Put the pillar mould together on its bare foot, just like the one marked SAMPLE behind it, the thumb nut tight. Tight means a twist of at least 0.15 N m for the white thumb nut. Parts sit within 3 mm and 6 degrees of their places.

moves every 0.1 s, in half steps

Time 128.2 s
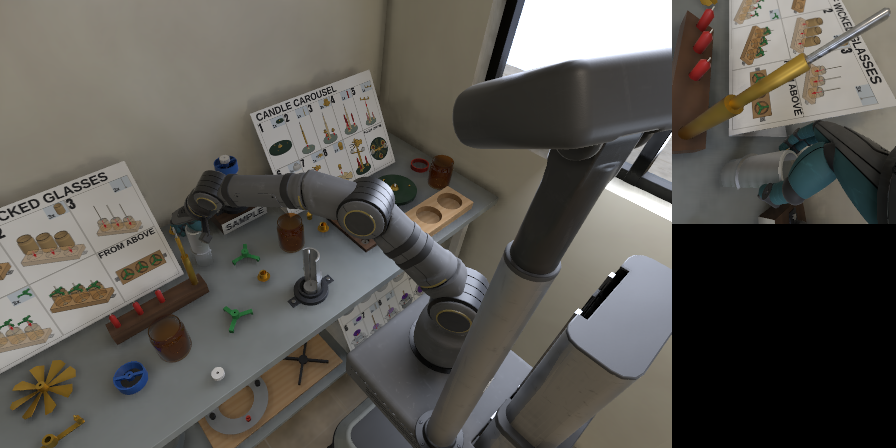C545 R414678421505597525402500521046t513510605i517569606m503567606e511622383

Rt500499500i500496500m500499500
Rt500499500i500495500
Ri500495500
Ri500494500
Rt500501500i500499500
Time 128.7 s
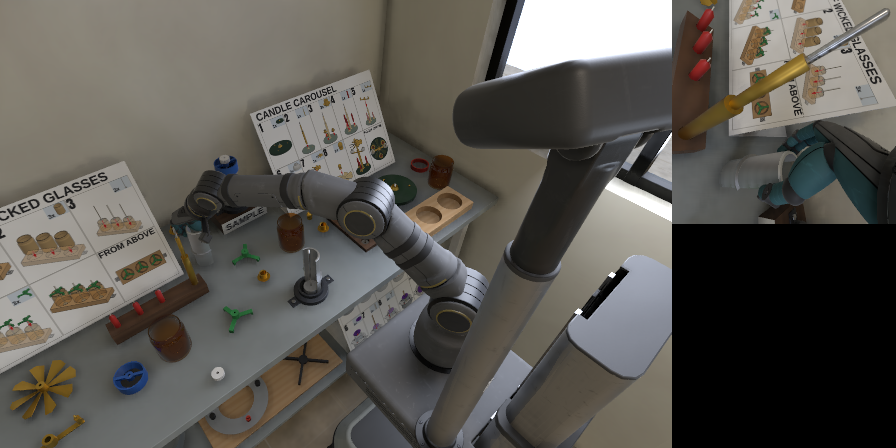C545 R414678421505597525402500521044t513509605i517564606m503567606e511622383

Rt500510499i500495499m500496499
Rt501519497i500490497m500494498
Rt501524496i500486497m500492498
R501492502t501522496
R501478502t501523496i499485497m501491498
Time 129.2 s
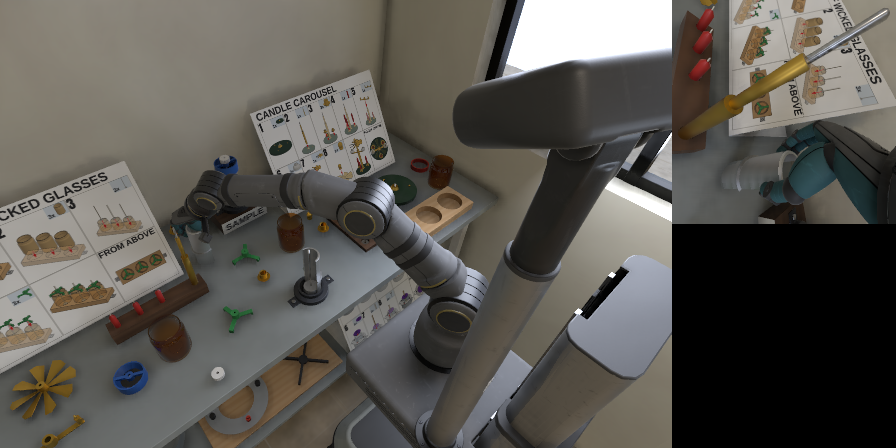C545 R414678421506597525402500521039t513512604i518562605m503565605e511622383

R501464502
R503454501
R502458499
hold
R501486502
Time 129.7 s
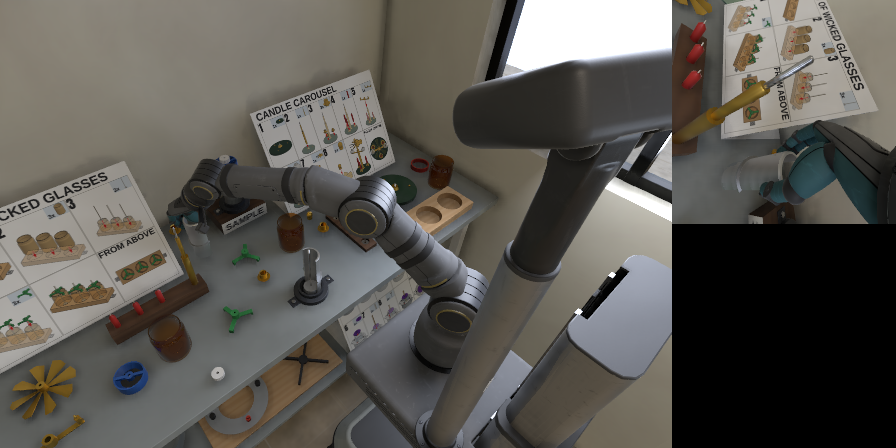C545 R414671421505597525402500521039t513512605i517561605m504565605e512621383

R501494502
hold
hold
R522490490500504500500
R545480478500510500500
R575466462498518501500
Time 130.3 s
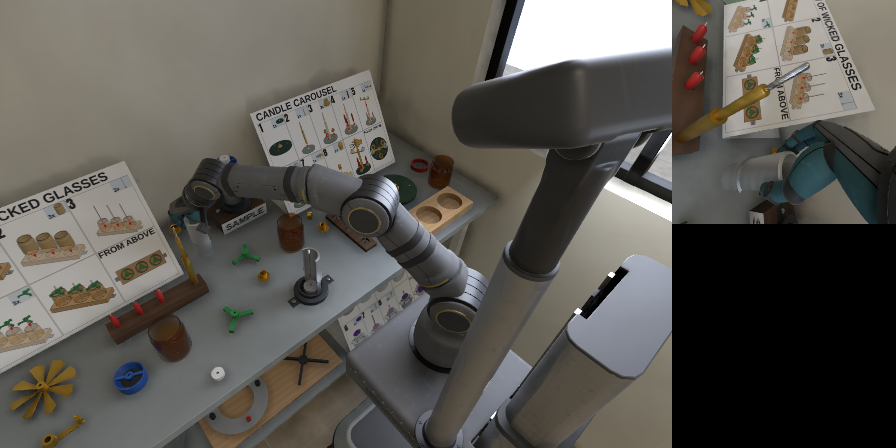C545 R416670420506597525403500523039t513512605i517561605m504565605e514619382

R598460449497524499500
R614462445496528500500
R622470445496528500500
R625484446496528500500
R628496446497526499500
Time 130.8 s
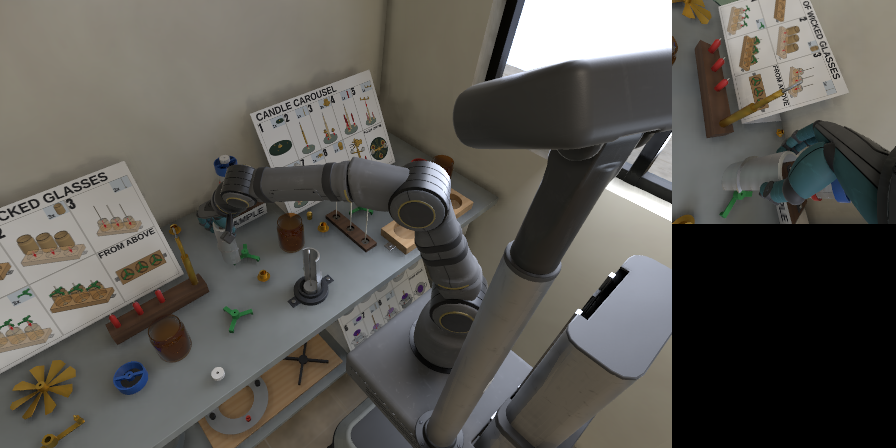C545 R437663409509597522408500539039t513512605i517561605m504565605e533605372

R628508446497526499500
R628516446497528499500
R626522452497528499500t502523495
R622526456497528499500
R613526468497526499500
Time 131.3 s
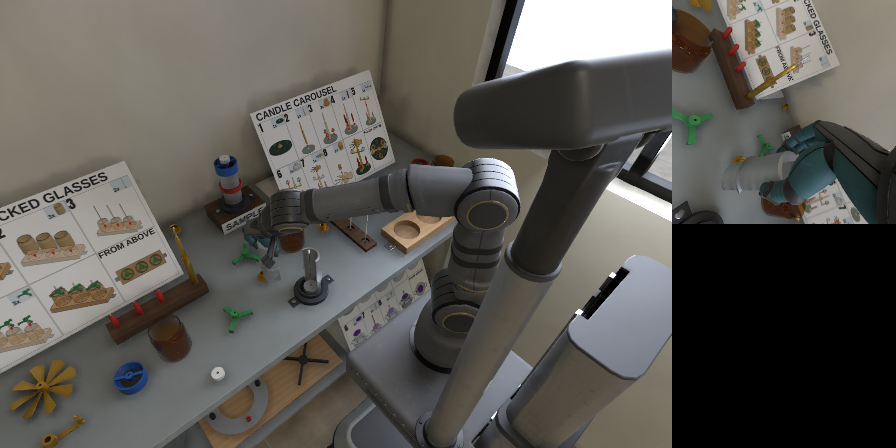C545 R462667398512598518417500556039t513512605i517561605m504565605e555600366

R598524479499522498500
R581520490499516498500
R566516496499512498500
R543510499
R523504501
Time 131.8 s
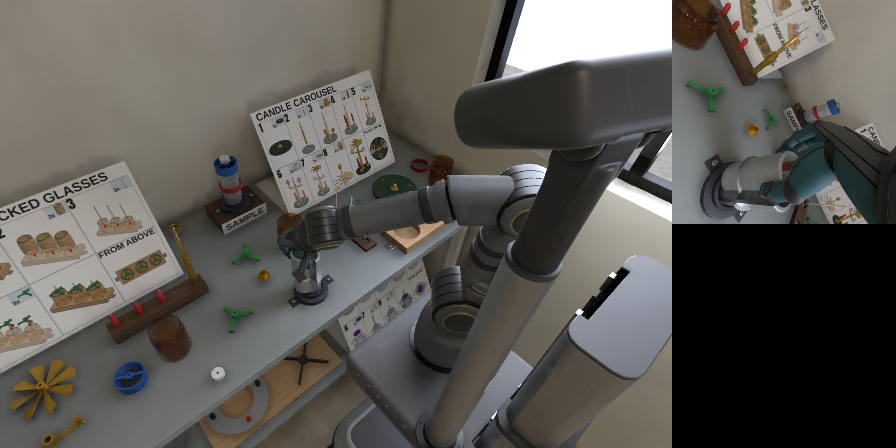C545 R479671395514598516424500565039t513512605i517561606m504565605e568601364

hold
hold
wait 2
R502500504
R506502506
R507502508
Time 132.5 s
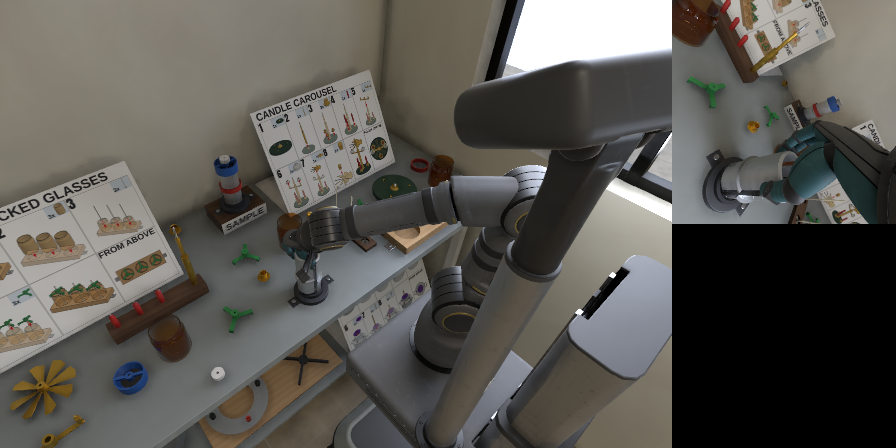C545 R480671395514598516424501565039t513512605i517561606m504565605e569601363

R509504509498500501500
R507504510
R507508508
R504510507
R503512505500498500500
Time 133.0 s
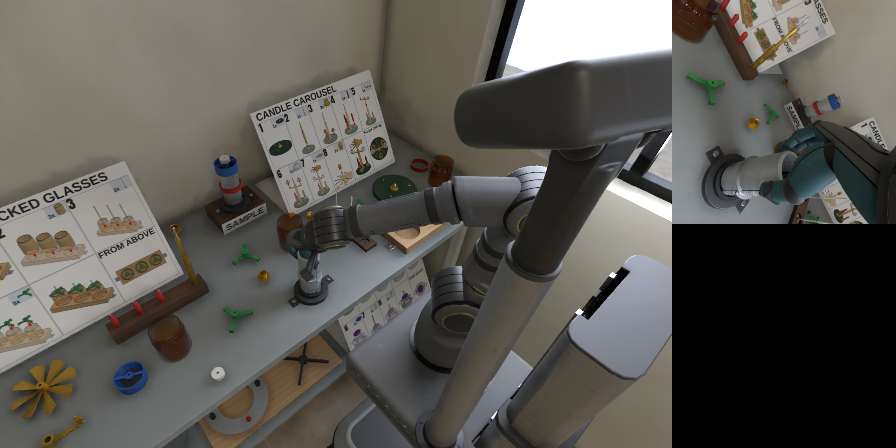C545 R481672397514598515424501565039t513512605i517561606m504565605e570601363

R502512504
R501512502
R500512500
R500512500
R501510502
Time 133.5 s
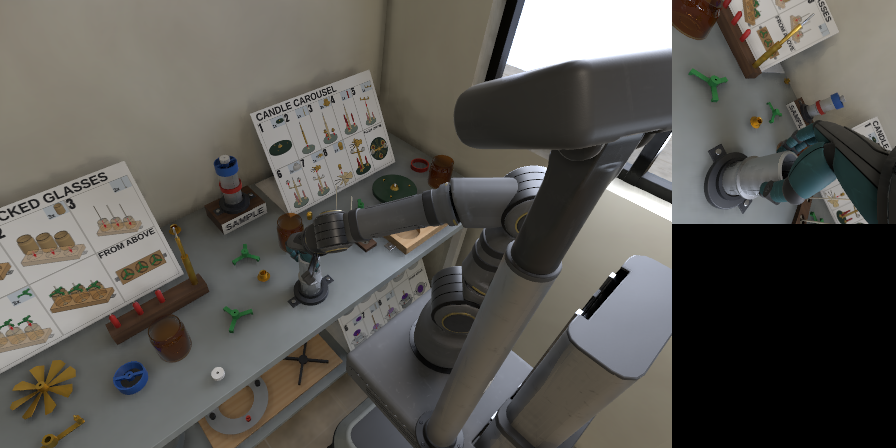C545 R482675397514598515423501564039t513512605i517561606m504565605e569601363

hold
R501504502
R499498503
hold
hold
R501500502
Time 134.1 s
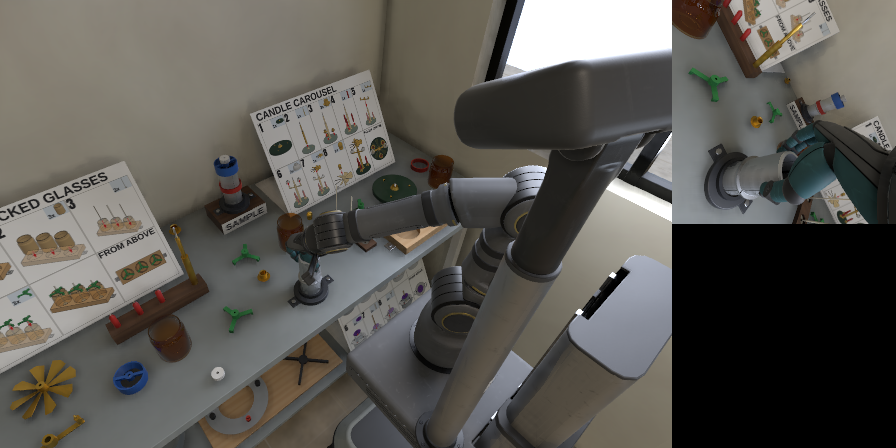C545 R482675397514598515423501564039t513512604i517561606m504565605e569601363

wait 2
Rt501513498i500492498m500495499
Rt500501500i500499500m500499500
Rt500499500i500501500m500501500
Rt500499500i500502500m500502500
Rt500499500i500502500m500502500
Rt500498500i500502500m500503500
Rt500493500i500510500m500507500
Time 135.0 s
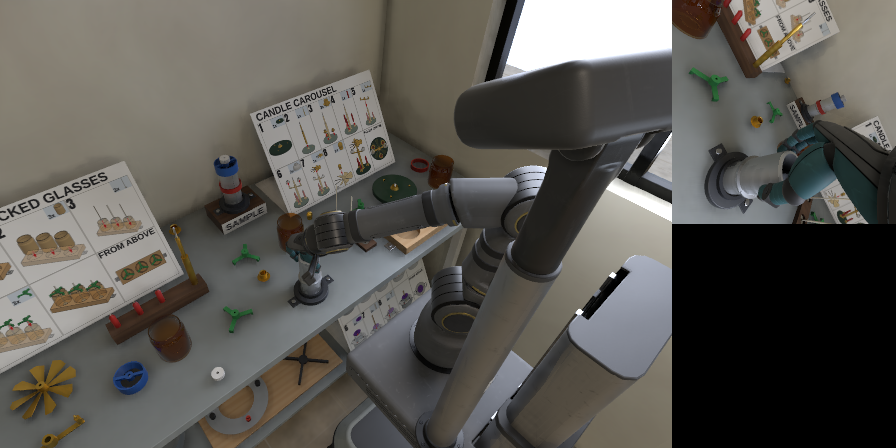C545 R482675397514598515423501564046t513508605i518565606m503569605e569601363

Rt500491500i500514500m500511500
Rt500493500i500511500m500508500
Rt500497500
hold
hold
R499488503
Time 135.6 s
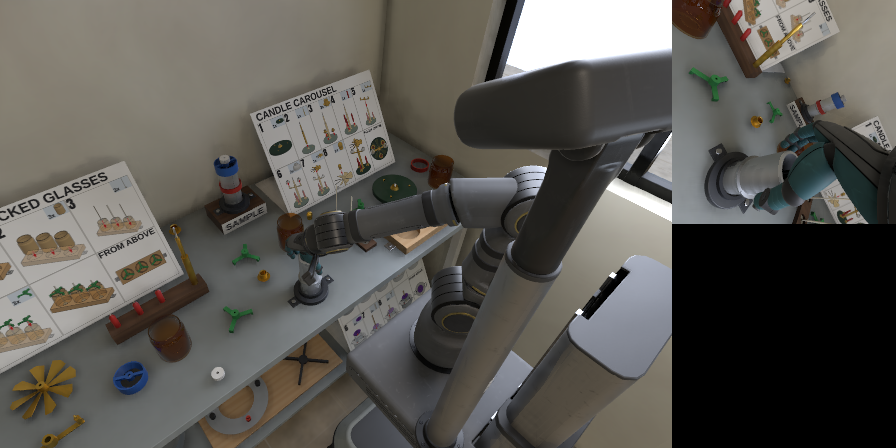C545 R482675397514598515423501564064t513501605i518577606m503578605e569601363

R501466502
R501446502t500495500i500506500m500506500
R501436502
R505440513500504500500
R515454533502510499500m500501500
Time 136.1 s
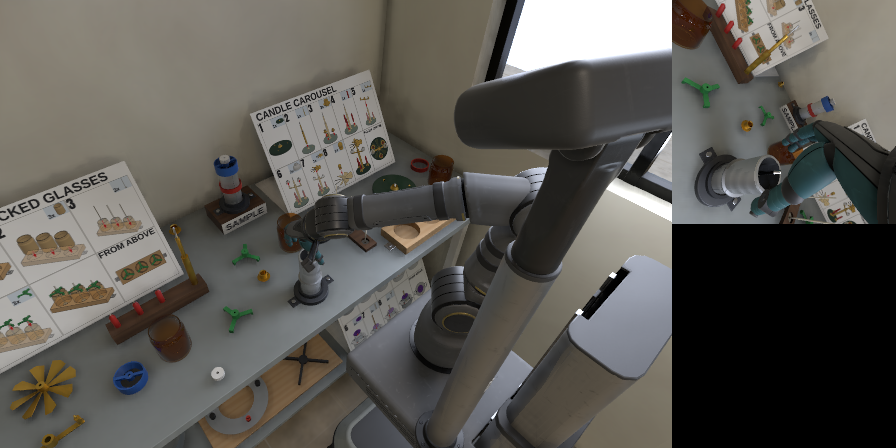C545 R482666397514598515424501564074t513496605i518583606m503583605e573602363

R531468561504520495500
R546482589504528495500
R557488608506534494500
R562492619506538494500
R567496623505540493500
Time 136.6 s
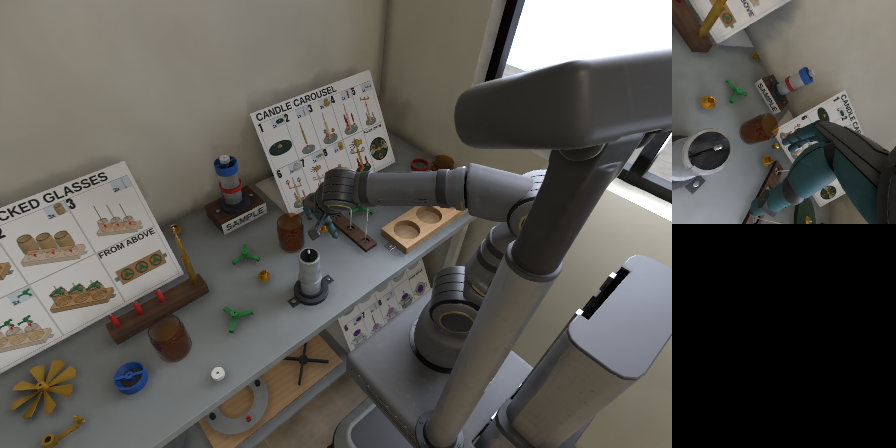C545 R491662413519597515437501577075t513496605i518584606m503583605e573602362

R568500625503540494500
R569502626503540494500
R568504625503540494500
R570506624505542493500
R570510624505542493500
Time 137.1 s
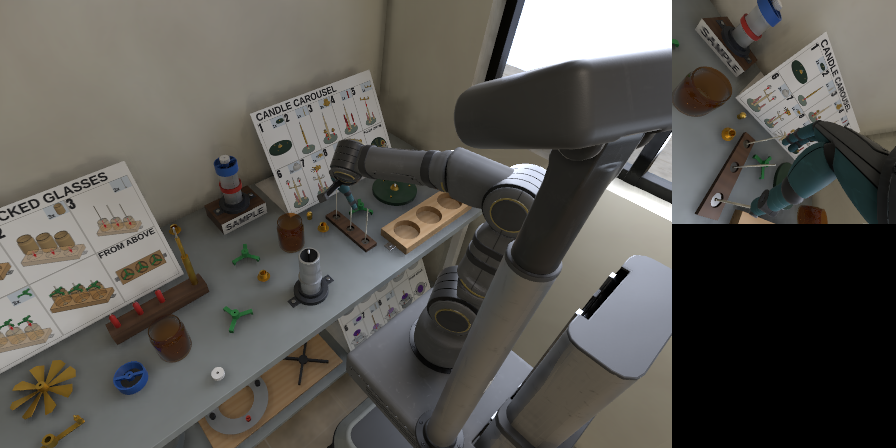C545 R504662438527596510461501592075t513496605i518584606m503583605e565600364

R571514623505542493500
R573518622503540494500
R575522621503540494500
R574526619502540492500
R576532618502540492500
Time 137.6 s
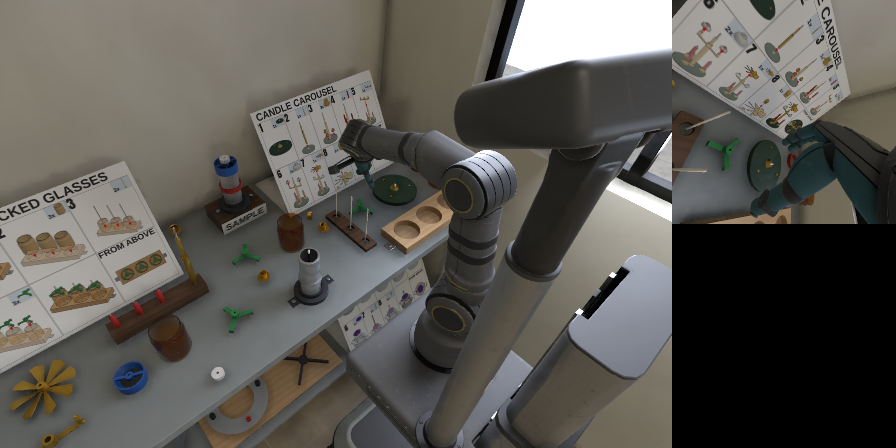C545 R521666464534594502492501600075t513496605i518584606m503583605e552600373

R576536615502538492500
R579542612501536493500
R580544609501532493500e436542583
R580548609501528493500
R579548607502524495500
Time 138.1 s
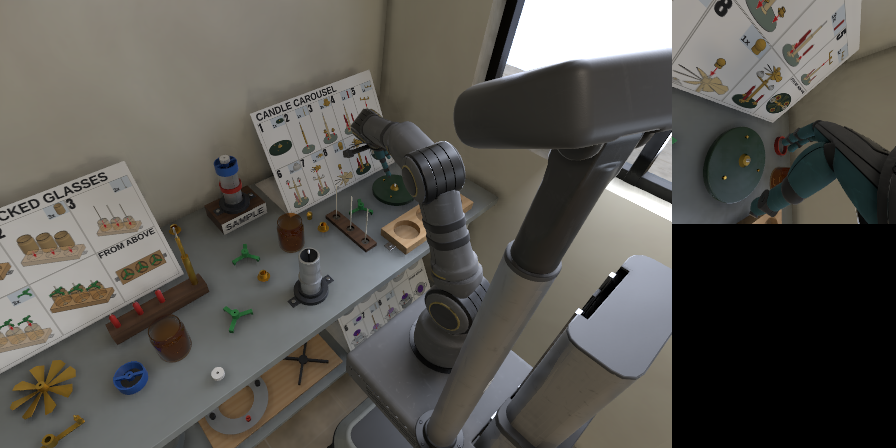C545 R537674486539592493515501599075t513496605i518584606m503583605e539607389

R581550606502520495500
R581552606503516496500
R582554605501514497500
R581554604501510497500
R580554600
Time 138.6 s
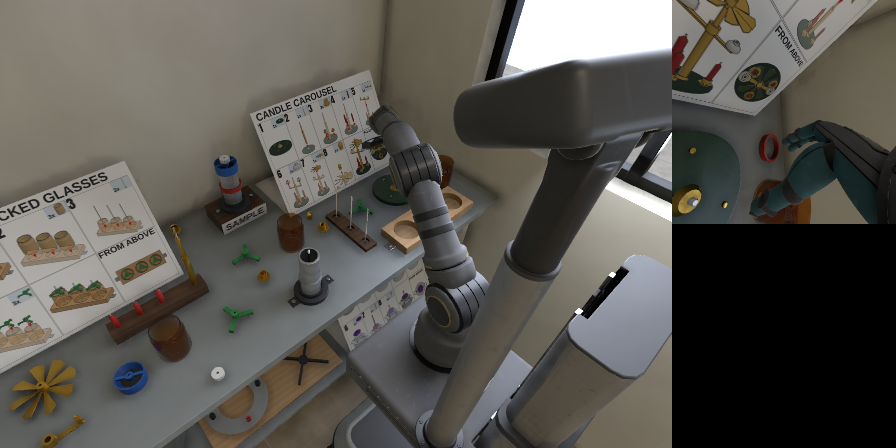C545 R553684507540591488527501596075t513496605i518584606m503583605e536621409

R578554597502504499500
R569550585
R558542569
R539532547
R522518527
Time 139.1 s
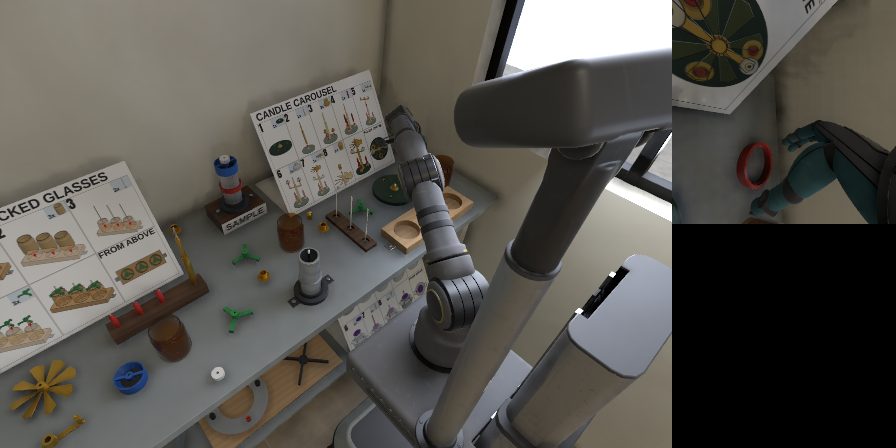C545 R566693522541591488528501596075t513496605i518584606m503583605e543638423

hold
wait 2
R500500500
R500502500
R497512499
R497528499
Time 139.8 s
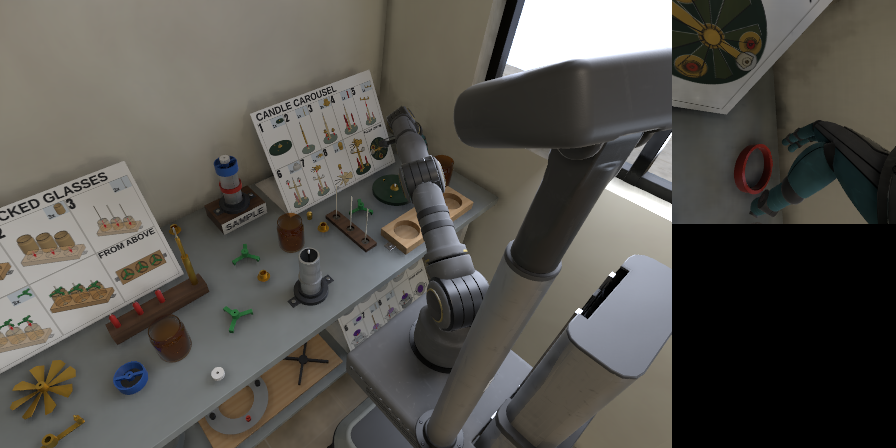C545 R566694523540591488528500596075t513496605i518584606m503583605e544640424

R497538499
R497542499
R497530499
hold
R500506500
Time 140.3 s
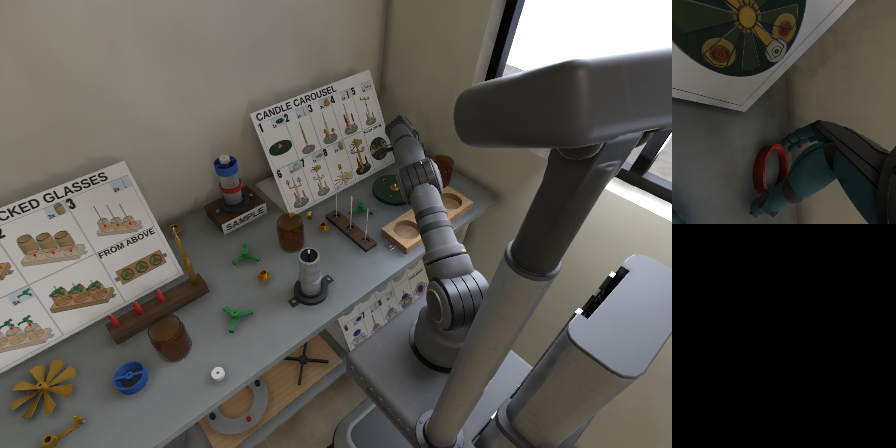C545 R566700522541591488528500596075t513496605i518584606m503583605e543642425

Rt500502500i500499500m500498500
Rt500505500i500496500m500495500
hold
Rt500504500m500495500
Rt500504500i500497500m500495500
